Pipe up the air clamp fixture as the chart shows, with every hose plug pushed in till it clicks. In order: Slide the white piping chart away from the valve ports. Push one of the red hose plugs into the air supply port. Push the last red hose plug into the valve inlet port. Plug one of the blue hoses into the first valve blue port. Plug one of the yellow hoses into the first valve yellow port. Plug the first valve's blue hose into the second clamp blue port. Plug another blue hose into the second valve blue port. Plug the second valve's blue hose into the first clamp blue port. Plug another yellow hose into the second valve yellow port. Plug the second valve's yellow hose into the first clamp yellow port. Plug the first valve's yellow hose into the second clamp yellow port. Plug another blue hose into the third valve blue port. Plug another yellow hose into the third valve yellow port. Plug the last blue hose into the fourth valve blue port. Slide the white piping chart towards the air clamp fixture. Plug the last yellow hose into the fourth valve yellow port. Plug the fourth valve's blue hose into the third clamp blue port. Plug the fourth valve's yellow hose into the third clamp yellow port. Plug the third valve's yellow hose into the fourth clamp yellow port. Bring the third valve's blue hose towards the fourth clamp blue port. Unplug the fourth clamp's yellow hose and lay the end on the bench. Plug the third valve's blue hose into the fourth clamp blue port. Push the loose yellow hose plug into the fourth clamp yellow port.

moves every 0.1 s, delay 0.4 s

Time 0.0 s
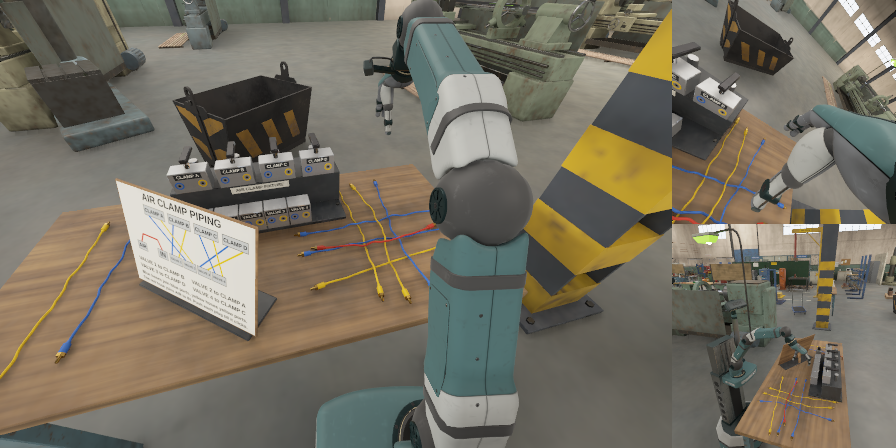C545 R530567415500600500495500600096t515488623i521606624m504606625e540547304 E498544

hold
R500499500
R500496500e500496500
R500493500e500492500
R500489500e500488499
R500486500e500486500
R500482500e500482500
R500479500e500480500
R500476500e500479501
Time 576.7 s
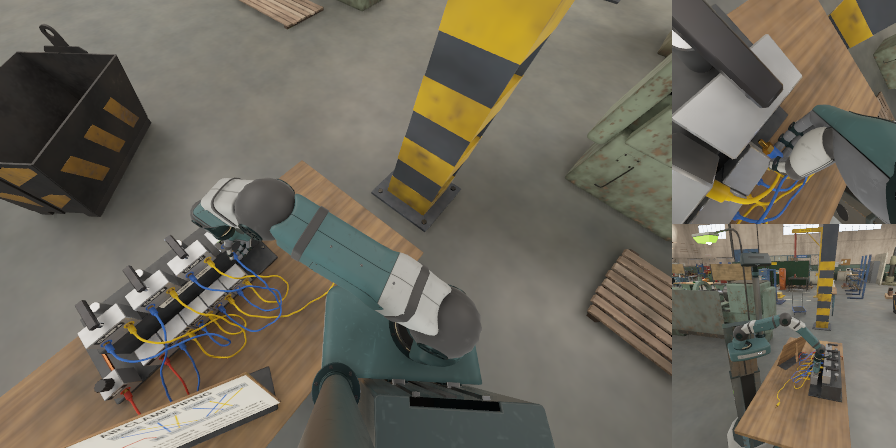C564 R414705320470582451566555552008t515533625i521557625m504556625e473589298 E503563

hold
R500499499500500501500
R499499499501500501500
R497499502
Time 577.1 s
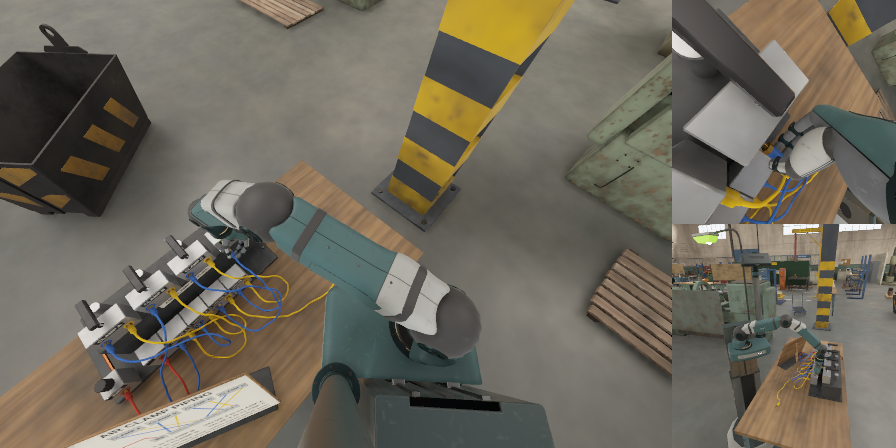C564 R412705322470582451566555551008t515533625i521557625m504556625e472590298 E503563

R495500505
R494500506500500500500
R495500505
R497499503
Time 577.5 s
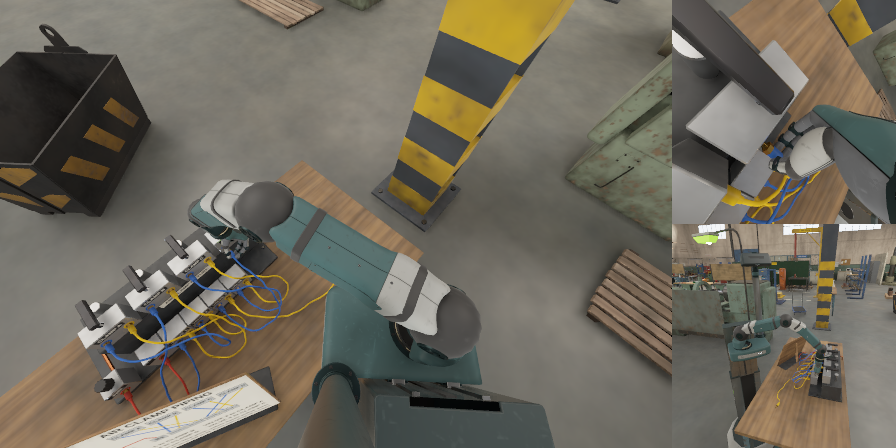C564 R411705322469582452565555552008t515533625i521557625m504556625e472590298 E503563

hold
hold
R499500501
hold
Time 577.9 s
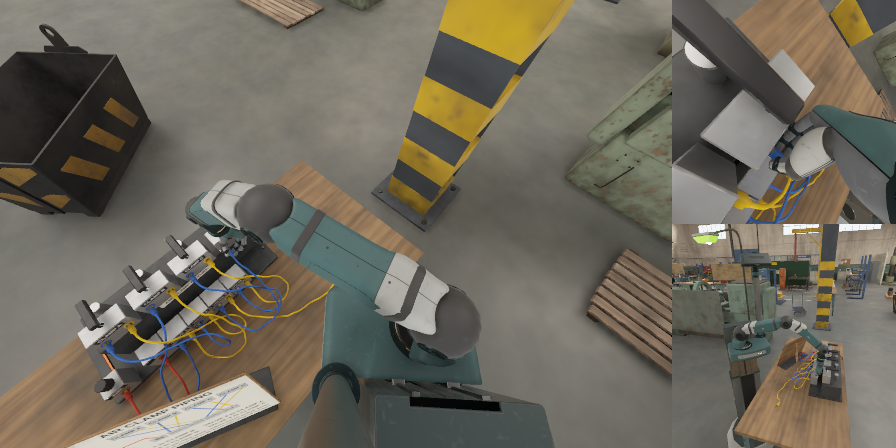C564 R409705323469582452565555552008t514533625i521557625m504556626e472592299 E503563

hold
R499499502499498500500
R499499503499497499500
R498499504498496498500
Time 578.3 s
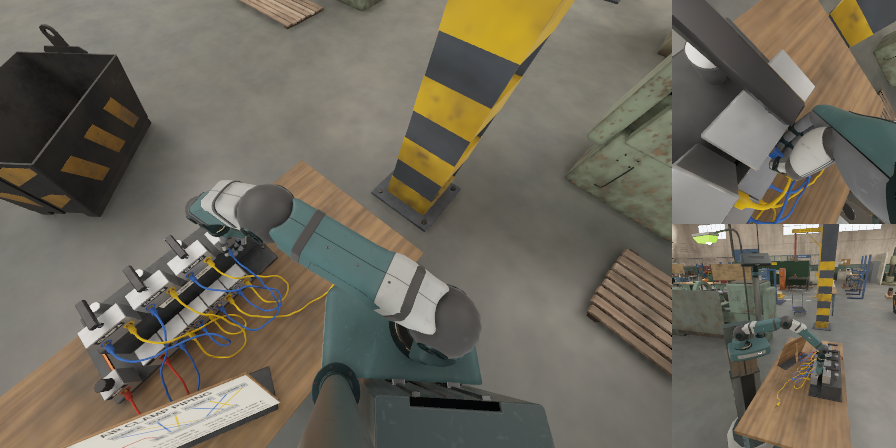C564 R409705324469582452565555552008t514533625i521557625m504556626e472592299 E503563

R498499504498496498500
R498499504498497499500
R498499504499497499500
R498498503499498500500
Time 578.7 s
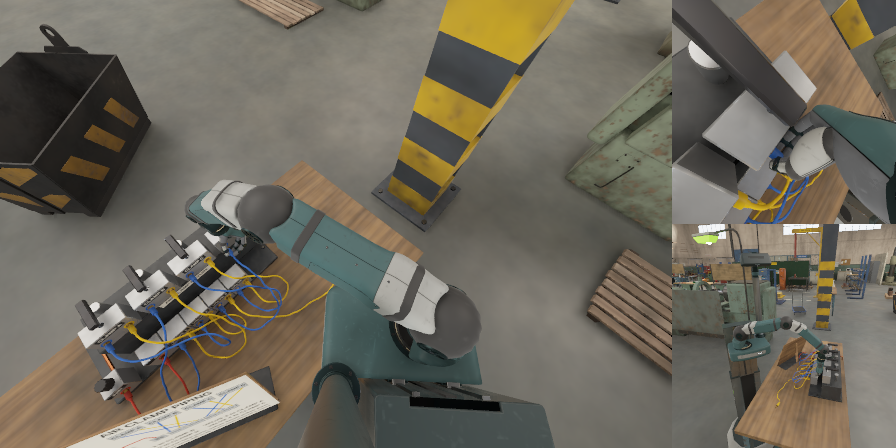C564 R409705324472581449564555553008t514533625i521557625m504556626e472594299 E503563

hold
hold
hold
R498499503
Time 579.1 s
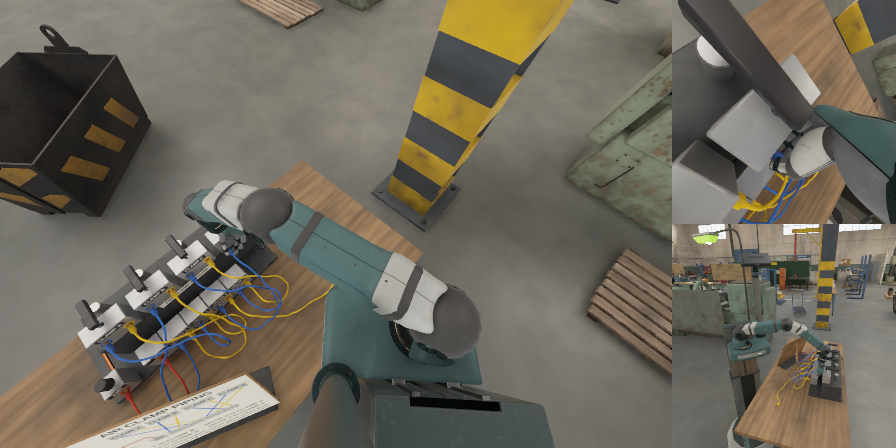C564 R409705325476581446563555555008t513533624i521557625m504556626e471597300 E503563

hold
R497498504
hold
R497498504
R498499503
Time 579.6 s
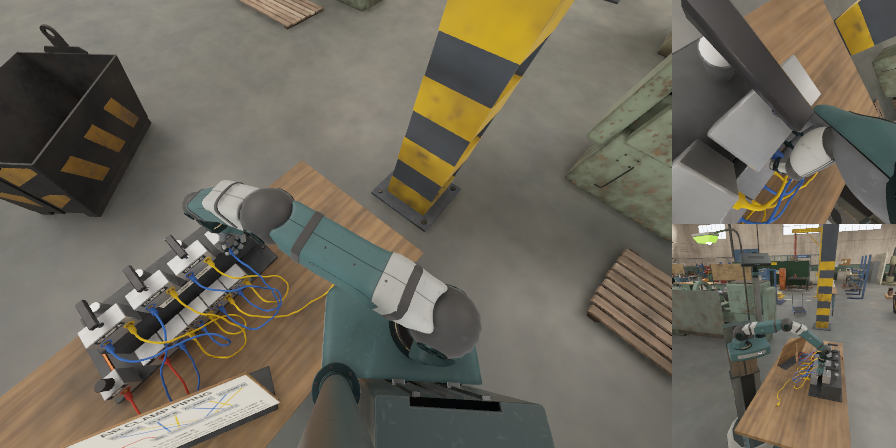C564 R409705325476581446563555555008t513533624i521557625m504556626e471597300 E503563

hold
R497499503
hold
hold
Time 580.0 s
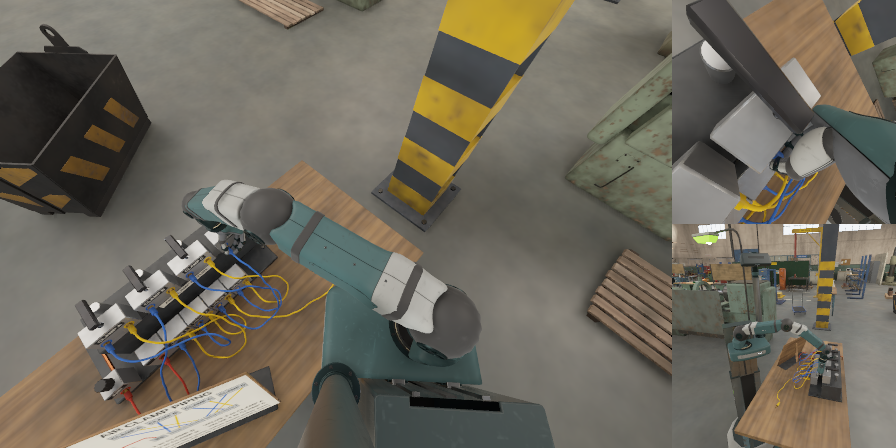C564 R409704325476581446563555555008t514533624i521557625m504556626e471597300 E503563

R497499503501501501500
R497498504501501502500
R497498504501500503500
R496498504501500503500
hold
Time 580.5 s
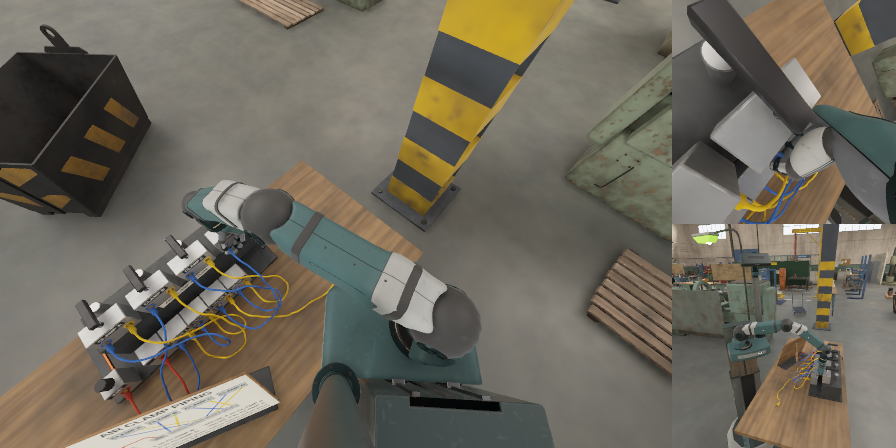C564 R408705325476581446563555555008t513533624i521557625m504556626e471597300 E503563

hold
R499501501500500500500
hold
R499500501
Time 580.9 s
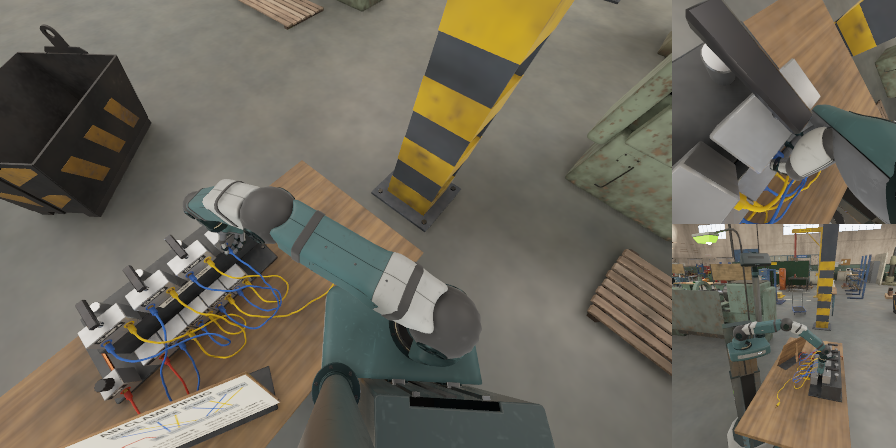C564 R408704326474581447562556555008t513533624i521557625m504556626e471596300 E503563

hold
R500500500500500500500
hold
hold
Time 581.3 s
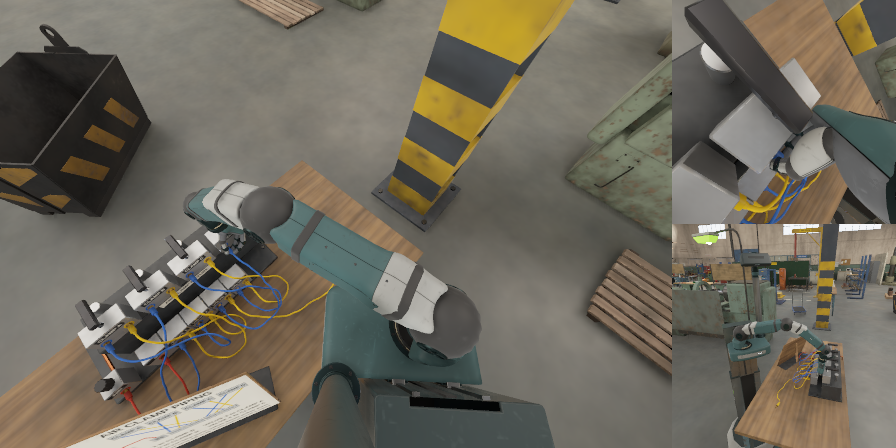C564 R409705325475581447562556555008t513533624i521557625m504556626e472596300 E503563

hold
R500500500
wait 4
Rt504524491i499487494m500492496
Rt503513495i499495497m500499498
Rt502499499i500505499m500507499
Rt501494500i500509501m500510500
Rt501493501i500509501m500510501
Rt501493501i500506501m500506501
Rt501497500i500502500m500502500
